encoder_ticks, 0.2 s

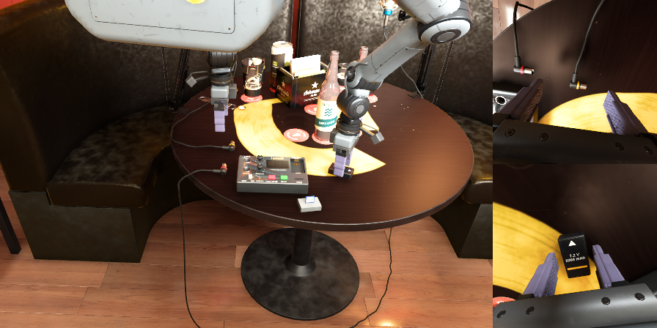R joints 56 40 -109 74 -44 -14 47, 409 -302 787, 0 0 -100, -97 25 0, 54. L joints 69 15 -113 77 -58 -14 74, 438 80 875, 0 0 -100, 98 20 0, 94. Torso joints 759. Camera -668 -276 1510, 80 20 -57, 25 -97 1
2688,2500,807,2889,1550,1889,2584,54,2833,2217,768,2926,1383,1893,2889,94,759

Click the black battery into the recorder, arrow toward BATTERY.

2686,2499,807,2887,1553,1889,2583,54,2833,2217,768,2926,1383,1893,2888,94,759
